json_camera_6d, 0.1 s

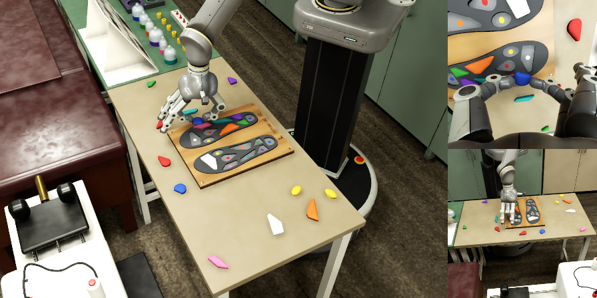R -81 -89 1371, -6 74 67, -98 9 -19, 26, tips 0 -26 158, 30 105 171, 0 23 160, -30 106 171. Base. Camera 986, -1 -69 -72
{"arm": {"position": [-0.081, -0.089, 1.371], "rotation": [0.200, 0.668, -0.717, -0.978, 0.094, -0.185], "gripper": 0.026, "thumb": [0.000, -0.026, 0.158], "index": [0.030, 0.105, 0.171], "middle": [0.000, 0.023, 0.160], "ring": [-0.030, 0.106, 0.171]}, "base": [0.000, 0.000, 0.000]}

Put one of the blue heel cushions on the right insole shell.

{"arm": {"position": [-0.027, -0.103, 1.385], "rotation": [-0.154, 0.663, -0.733, -0.986, -0.155, 0.067], "gripper": 0.012, "thumb": [0.000, -0.023, 0.157], "index": [0.030, 0.106, 0.171], "middle": [0.000, 0.020, 0.159], "ring": [-0.030, 0.106, 0.171]}, "base": [0.000, 0.000, 0.000]}
